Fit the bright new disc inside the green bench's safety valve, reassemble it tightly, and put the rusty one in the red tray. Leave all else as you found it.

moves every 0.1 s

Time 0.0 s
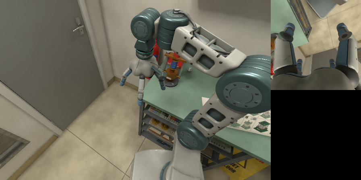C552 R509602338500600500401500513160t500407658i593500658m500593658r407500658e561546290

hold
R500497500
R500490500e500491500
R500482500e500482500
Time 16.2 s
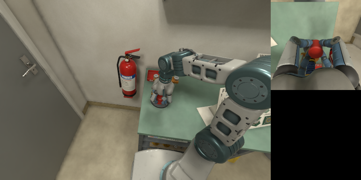C552 R535646347501600500440501580035t500473656i527500657m500527657r473500657e568548293

R485548483
R486547482
R488541484
R491534487
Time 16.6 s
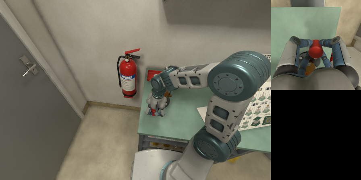C552 R529666340501600500440501580035t500473656i527500657m500527657r473500657e560550300

R494525491
R497517495e494508506
R499512498e497507504
R501509499e496504505
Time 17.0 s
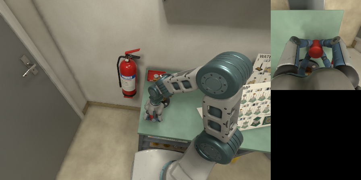C552 R528675337500600500440501580035t500473656i527500657m500527657r473500657e556553303

R500505500
hold
R500501500
hold
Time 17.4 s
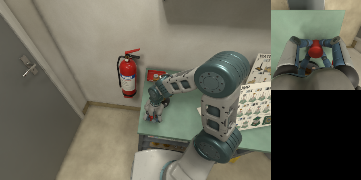C552 R528676337500600500440500580035t500473656i527500657m500527657r473500657e555554304

Rt500526486i462499475m500461474r539499474
Rt500509497i486500494m500485494r515500494
R500500500t500499500i501500500m500501500r499500500
Rt500497500i503500500m500503500r497500500
Rt500496500i504500500m500505500r495500500
Rt500491500i509500500m500510500r491500500
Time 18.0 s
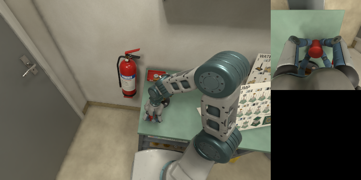C552 R527676337500600500440500580043t500469657i531500657m500531657r469500657e556553304

hold
Rm500505500
R500498501r498500500
R500493501
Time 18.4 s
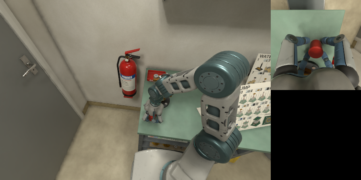C552 R527676337500600500440500580058t500462657i538500657m500539657r462500657e556553304

R500487500500502500500
R501480500500507500500
R501473502500515500500t500506500i494500500m500493500r507500500
R501464507500531500500t500511500i489500500m500489500r511500500
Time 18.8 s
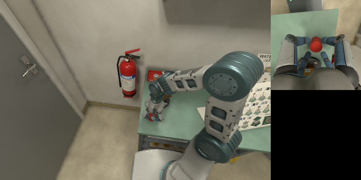C552 R528668338500600500450500586055t500463657i537500657m500537657r463500657e560551299

R502458512500545500500t500500501i499500500m500498499r502500499
R503458515500552500500t500508497i486500495m500485495r515500495
R503461517500553500500t500504500i496500500m500496500r504500500
R503463518499554500500t500510496i486500495m500486495r514500495
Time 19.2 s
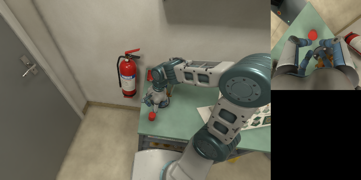C552 R529650344500600500519500598034t500472656i526500655m500525655r475500655e566548293

R504464518499554500500t500518492i474500487m500474486r526500486
R503465517500554499500t500502500i497500499m500496499r504500499
R503466516500554499500t500506498i491500496m500491496r510500496
R502465516500554500500t500489506i516500508m500516508r484500508
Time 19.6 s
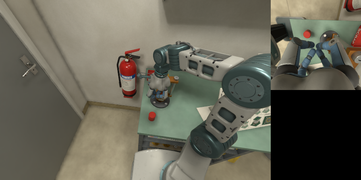C552 R530636350500600500578500562013t500481653i514500651m500513651r487500651e566547292

R502465516500554500500
R501465518500554500500i513500506e496501508
R500468523500554500500e493502514
R501475531500553500500e487503523
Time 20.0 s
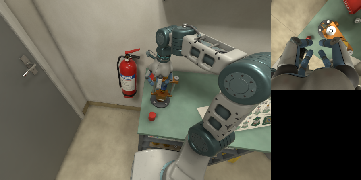C552 R531619359499600500597501476035t500473657i527500657m500527657r474500657e565547295

R500484538500551500500e483505529
R499496537500543499500e484506530
R500506530500533499500e488506525
R500513517500520500500r499500500e493504514
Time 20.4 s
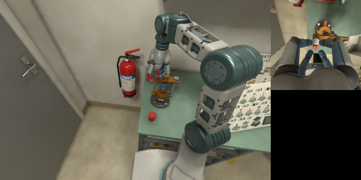C552 R531616372500600500568500426036t500473657i527500657m500527657r473500657e559550307

R500516506500509500500t500505500i495500500m500495500r504500500
R500514501501503500500
R500510500t500505500i495500500m500495500r504500500
R500506500t500505500i495500500m500495500r505500500
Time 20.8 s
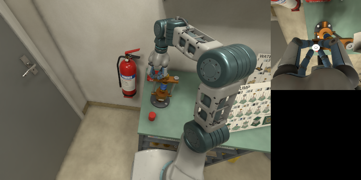C552 R531622375500600500556500417026t500477658i523500657m500523657r477500657e558550308

R500502500t500505500i495500500m500495500
Rt500501500i501500500m500499500r505500500
Rt500507496i489500495m500489495r510500495
Rt500519489i472500483m500472483r526500484
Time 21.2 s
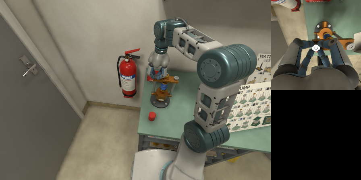C552 R531622375500600500557500418021t500480657i521500657m500520657r480500657e558550308

Rt500526484i461500473m500462473r537500474
R500500500500496500500t500521488i468500480m500468480r530500481
R500500500500478500500m500469480
R500500500500460500500t500522487i467500478m500467478r532500479
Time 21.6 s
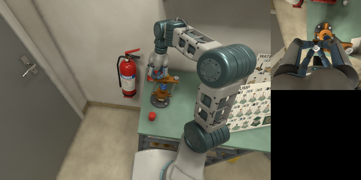C552 R531623375500600500573500432020t500481657i519500657m500520657r481500657e558550308

R500499500500448500500t500524485i463500474m500463474r535500475
R500499500500442500500t500527483i460500470m500460470r539500471
R500499500500440500500t500528482i459500468m500458468r540500469
R500499500500440500500
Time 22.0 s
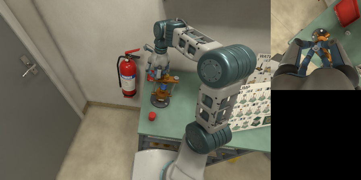C552 R531623375500600500599500510019t500481656i519500657m500519657r481500657e559551309

R500499500500440500500
R500499500500439501500e505504502
R500499500499439500500
R500499500500440500500
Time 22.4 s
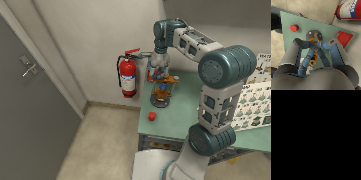C552 R531622375500600500554500584019t500481656i519500657m500519657r481500657e560552309

R500499500500440500500
R500499500500440500500
R500499500500440500500
R500499500500440500500
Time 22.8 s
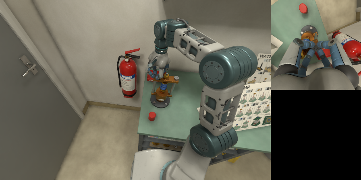C552 R531622375500600500468500595019t500481656i519500657m500519657r481500657e560552309

R500499500500440500500
R499499500499440500500
R499499500500440499500
R499499500500439500500e503504501
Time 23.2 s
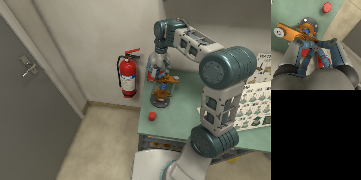C552 R531622375500600500406500535019t500481656i519500657m500519657r481500657e561553309

R499499500500439500500
R500499500500440500500
R499499500500440500500
R500499500500441500500
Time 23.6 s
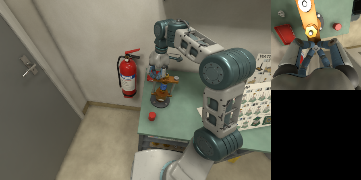C552 R531622375500600500414500448019t500481656i519500657m500519657r481500657e561554310

R500499500501445500500
R500499500501454500500t500520489i469500480m500468480r530500480
R500499500500474500500t500506497i490500495m500490495r510500495
R500498500500496500500t500499500i501500500m500501500r499500500
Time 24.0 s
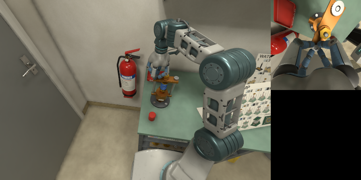C552 R531622375500600500452500412021t500480657i520500657m500520657r480500657e562554310

R500496500500521500500t500497500i503500500m500503500r497500500
R500495500500542500500t500496500i504500500m500504500r496500500
R500497499500554500500
R500499499500558500500e500501500
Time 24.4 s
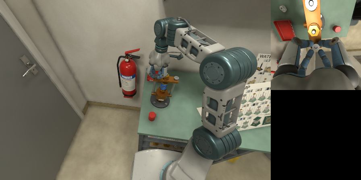C552 R531621375500600500410500457029t500476657i524500657m500524657r476500657e561553309

R500500500500560500500t500498500i502500500m500502500r498500500
R500500500500560500500r498500500
R499500500499560500500
R500500500499560500500t500499500
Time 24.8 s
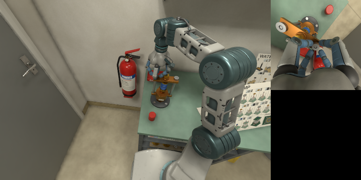C552 R531621375500600500406500533032t500475657i526500657m500526657r475500657e561553309

R501500500500560500500
R500500500500560500500
R500500500500560500500e501501501
R500500500500560500500
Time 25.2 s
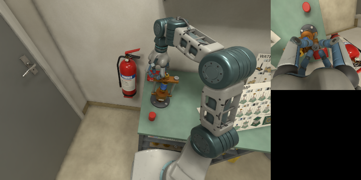C552 R531621375500600500467500594033t500474657i526500657m500526657r474500657e561552309

R501500500500560500500
R499500500500560500500
R500500500500560500500r499500500
R501500500500560500500
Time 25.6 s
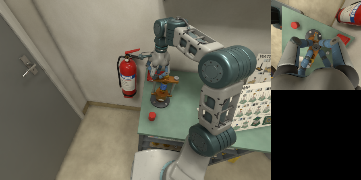C552 R531621375500600500562500578033t500474657i526500657m500526657r474500657e560552309

R500500500500560500500
R499500500500560500500
R500499500501560500500
R501499500501560500500
